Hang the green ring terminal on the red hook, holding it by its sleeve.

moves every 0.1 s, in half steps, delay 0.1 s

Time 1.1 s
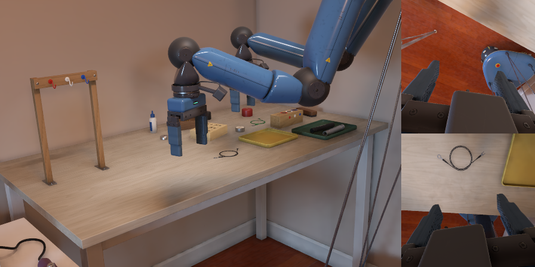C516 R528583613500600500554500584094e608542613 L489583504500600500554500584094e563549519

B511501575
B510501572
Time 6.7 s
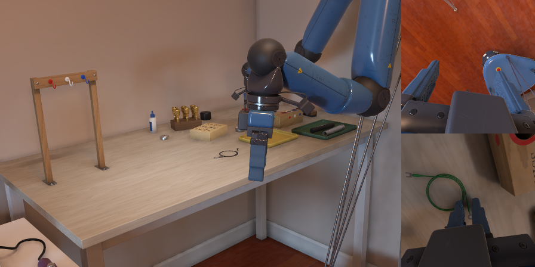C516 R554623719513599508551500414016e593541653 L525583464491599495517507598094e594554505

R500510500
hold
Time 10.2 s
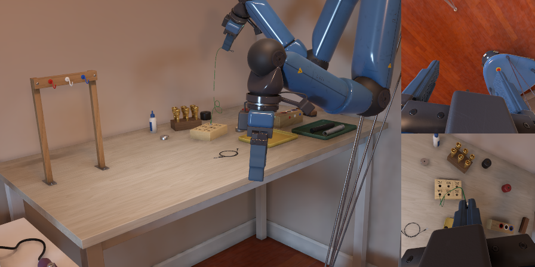C516 R517537667467578553534457584003e590549623 L525583464491599494517507598094e594554505

R433494395529444461500
R435494396531444462500
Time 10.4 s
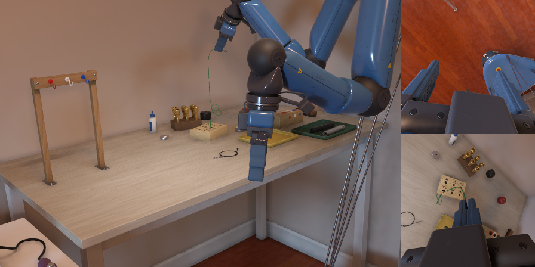C516 R510536655466577554508445583003e586547619 L525583464491599494517507598094e594554505

R435494396532446461500
R435494396533448459500
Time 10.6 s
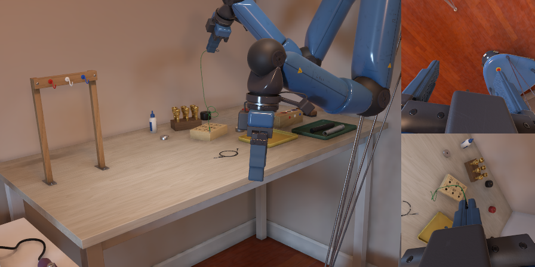C516 R502536644466575556481436574003e582545614 L525583464491599494517507598094e594554505

R435494396535446463500
R434494398539446465500
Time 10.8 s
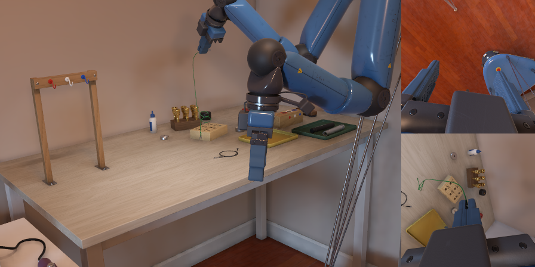C516 R495535632467573559457432560003e576542608 L525583464491599494517507598094e594554505

R436492399540448466500
R438492402538452466500
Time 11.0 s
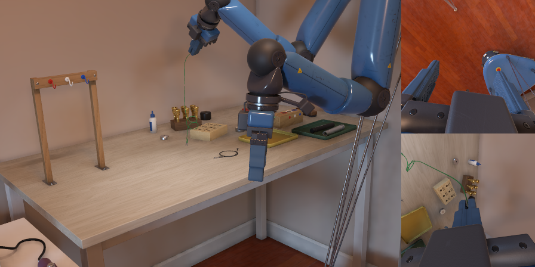C516 R488535620464569563437432538003e573539602 L525583464491599494517507598094e594554505

R446494416533460470500
R457494434527468476500
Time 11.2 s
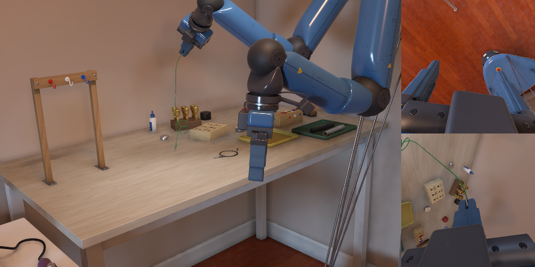C516 R481534609461564566423438515003e569535596 L525583464491599494517507598094e594554505

R470496455519476483500
R481498473510484490500
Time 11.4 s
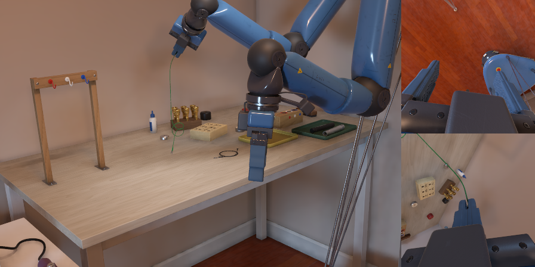C516 R476533601459561568417445498003e566532591 L525583463491599495517507598094e594554505

R491498488505492496500
hold
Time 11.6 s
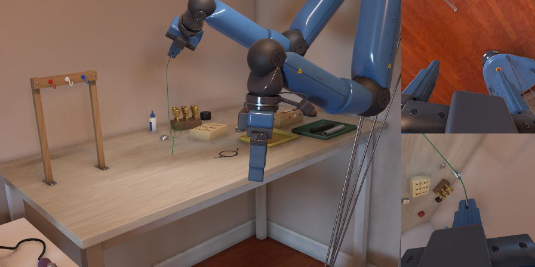C516 R474533598457559568415449490003e565530590 L525583463491599495517507598094e594554505

hold
hold
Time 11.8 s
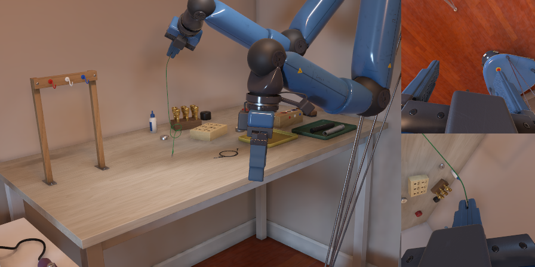C516 R473533597456559568414450489003e565530589 L525583464491599495517507598094e594554505

hold
hold
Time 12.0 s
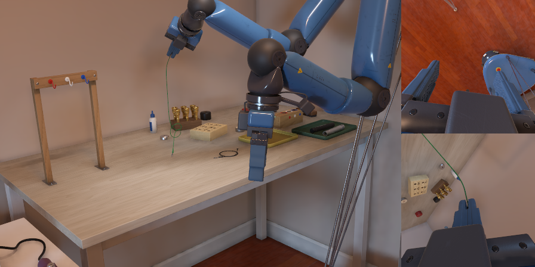C516 R473533598456559568414449489003e565530589 L525583464491599495517507598094e594554505

hold
hold
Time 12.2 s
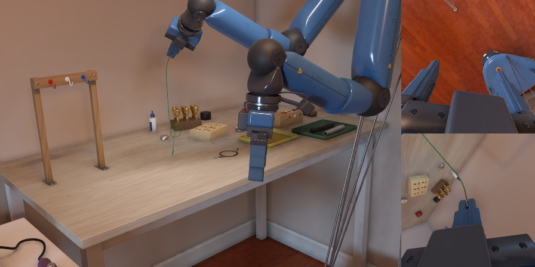C516 R473533598456559568414449489003e565530589 L525583464491599495517507598094e594554505

B501501500
B504505501
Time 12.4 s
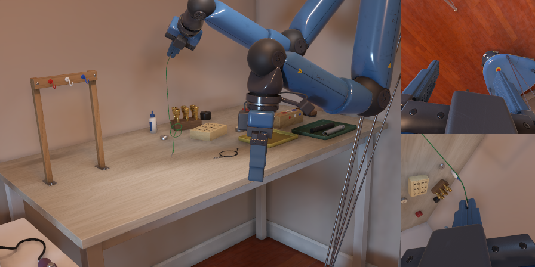C516 R473533598457559568414449489003e565530589 L525583464491599495517507598094e594554505

B509511501
B515517501
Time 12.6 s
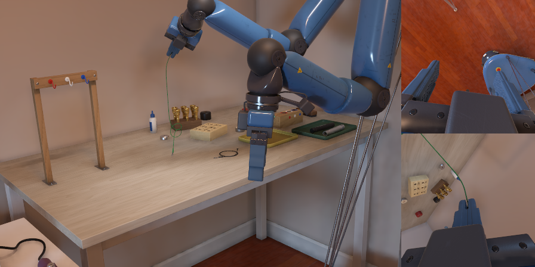C516 R473533597456559568415449489003e564530588 L524583463490599494517507598094e593554504

B520522501
B523527502
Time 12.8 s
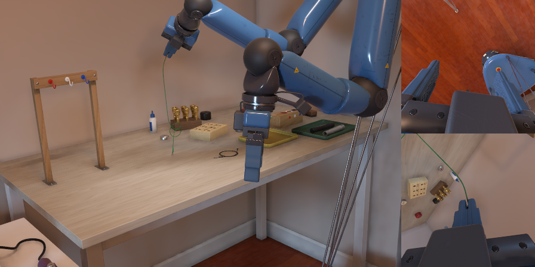C516 R470532594456559568415449489003e561530585 L521583460490599494517507598094e590554501

B527532502
B530535502
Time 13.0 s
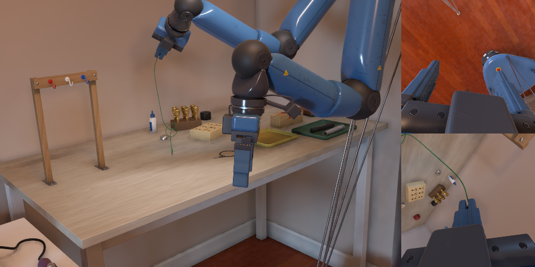C516 R463533588456559568415449489003e554530580 L515583455490599494517507598094e584554496

B532537502
B534539503
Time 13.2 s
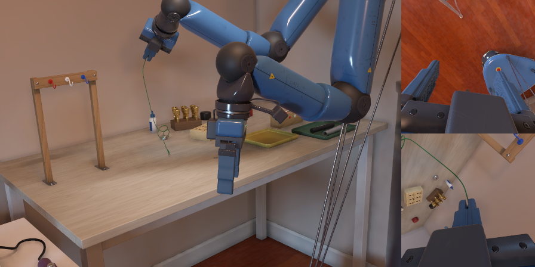C516 R455533581456559568415449489003e546530574 L507583448490599494516507598094e576554490

B535541503
B535541502
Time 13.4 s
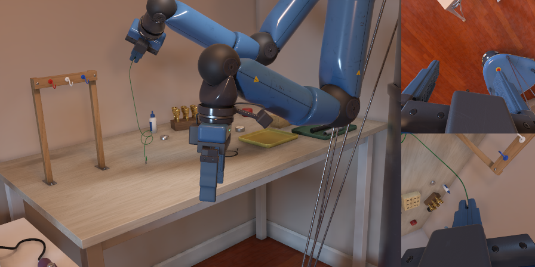C516 R446533573456559567415449488003e537530566 L499583440490599494516507598094e567554482

B534540502
B533538503
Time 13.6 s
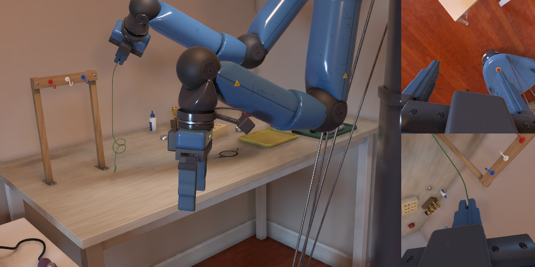C516 R436533565455559567415449488003e528530558 L489583432491599494516507599094e558554474

B530535503
B527531502
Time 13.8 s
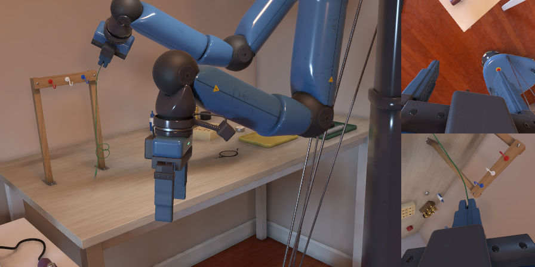C516 R427533556455559567415450487003e519530550 L481583423491599494515507599094e550554467

B524527501
B520523501
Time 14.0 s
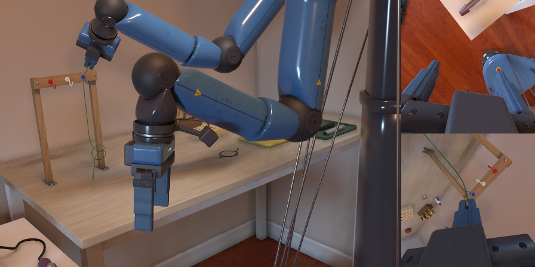C516 R419533550455559567415450487003e512530544 L474584417491599495515507599094e543554460

B515518501
B510512501
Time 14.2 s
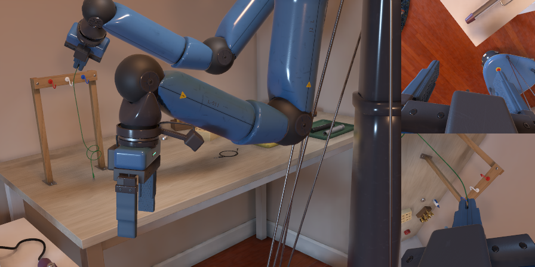C516 R414533545455559567415450487003e506530539 L469583412491599494515507599094e537554456

B505506501
hold
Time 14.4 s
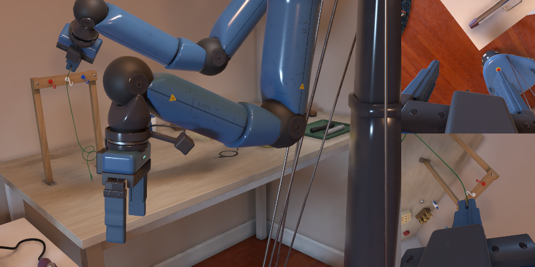C516 R411533542455559567415450487003e503530537 L466584410491599495515507599094e535554453

hold
hold
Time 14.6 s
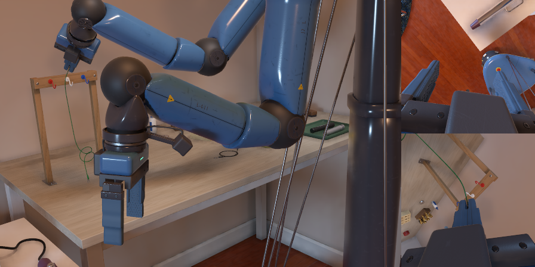C516 R411533541455559567415450487003e503530536 L466584409491599495515507599094e534554453

hold
hold
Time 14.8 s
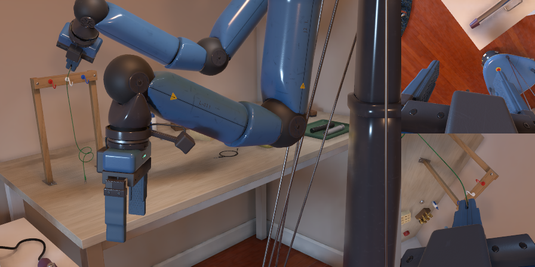C516 R412533542455559567415449487003e503530536 L467583410491599494515507599094e534554453

hold
hold
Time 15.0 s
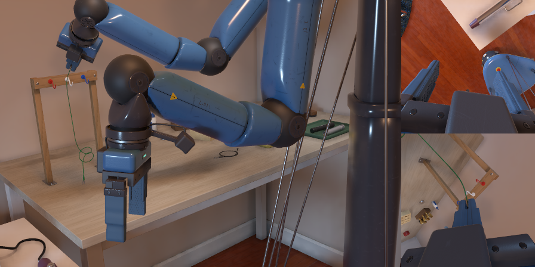C516 R411533542455559567415449487003e503530536 L466583410491599494515507599094e534554453

hold
hold
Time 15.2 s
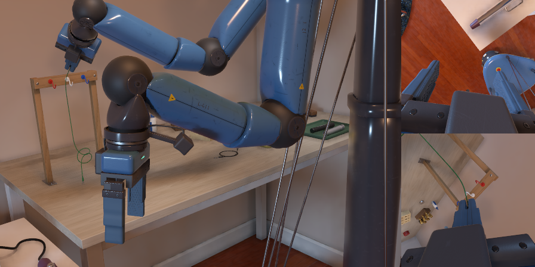C516 R411533542455559567415449487003e503530536 L466583409491599494514507599094e534554453

hold
hold
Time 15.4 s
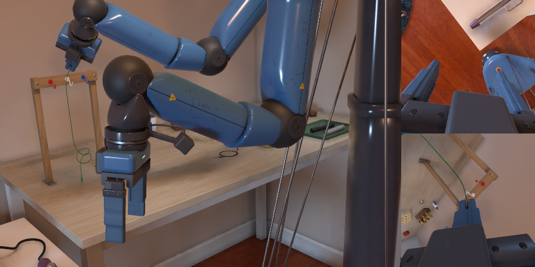C516 R411533542455559567415449487003e503530536 L466583410491599494514507599094e534554453

hold
hold
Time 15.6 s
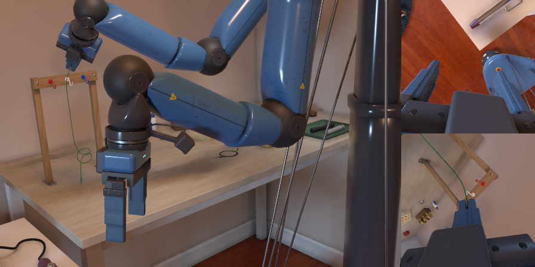C516 R411533542455559567415449487003e503530536 L466583410491599494515507599094e534554453

R488510509496500495500
R475522520490498490500
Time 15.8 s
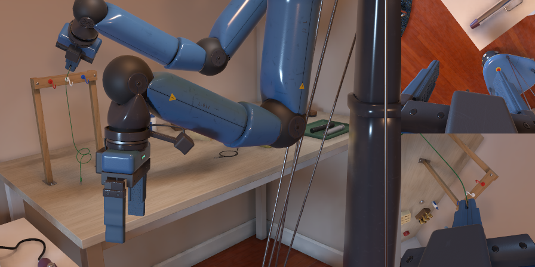C516 R411533542455559567415449487003e503530536 L466583409491599494514507599094e534554453

R463532529483496486500
R452538535479496484500
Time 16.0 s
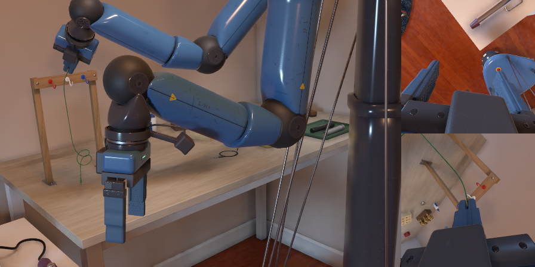C516 R408535544457563565413452488003e501528538 L466583409491599494514507599094e534554453

R449540537478496483500
R450540536476496482500
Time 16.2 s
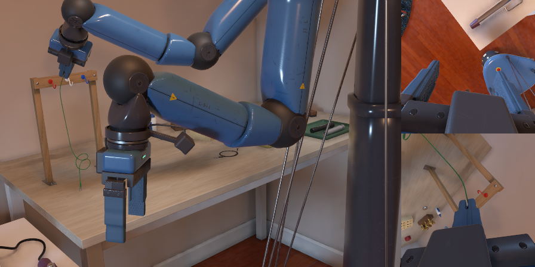C516 R403540548460570559410457491003e496526541 L466583410491599494514507599094e534554453

R456536532479496484500
R465528526485496487500
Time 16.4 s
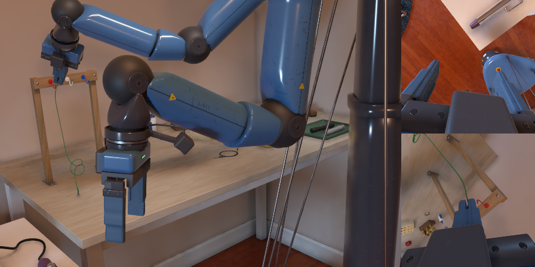C516 R397544552465578552407463493003e491521544 L466583410491599494515507599094e534554453

R476520518487496490500
R484512512491498495500
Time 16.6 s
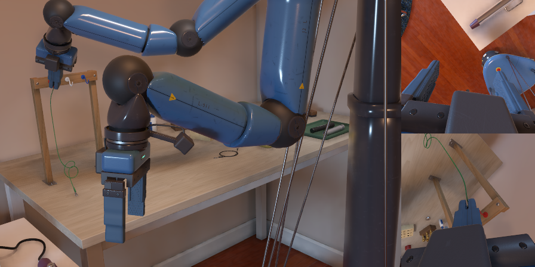C516 R393548555469583547405468494003e487517547 L466583410491599494514507599094e534554453

R494506506497500498500
R499500502498500499500
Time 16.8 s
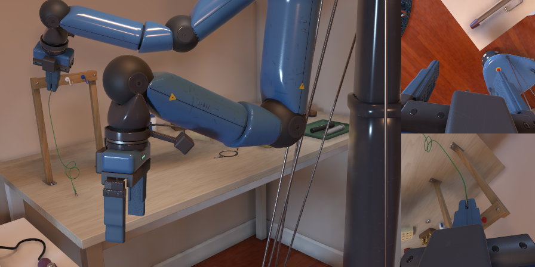C516 R391549557471585543405470494003e485515548 L466583410491599494515507599094e534554453

hold
hold
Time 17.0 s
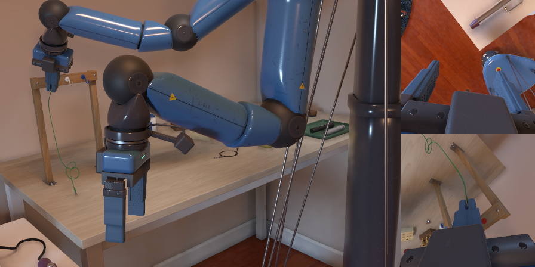C516 R391550557471586543405470495003e485514548 L466583410491599494515507599094e534554453

hold
hold
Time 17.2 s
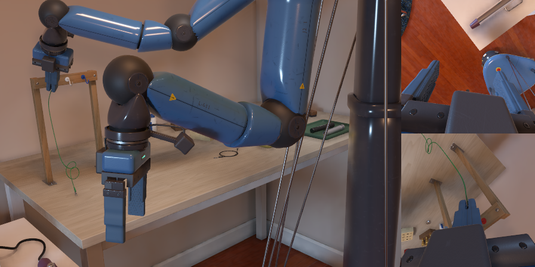C516 R391550557471586543405470495003e485514549 L466583410491599494515507599094e534554453

hold
hold
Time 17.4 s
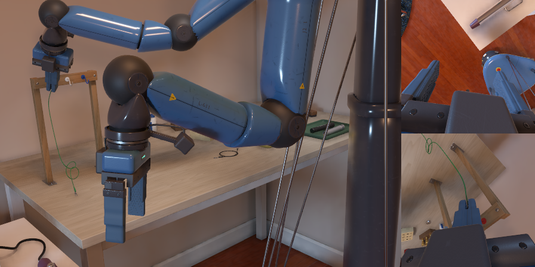C516 R391550557471586543405470495003e485514549 L466583410491599494515507599094e534554453

hold
hold
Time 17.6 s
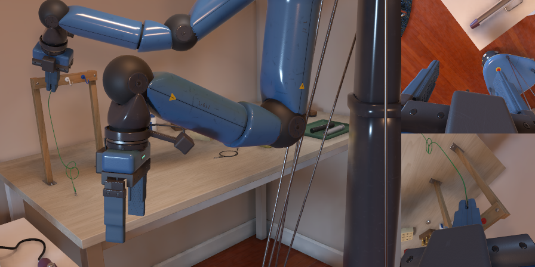C516 R391550557471586543405470495003e485514549 L466583410491599494515507599094e534554453

hold
R499502511
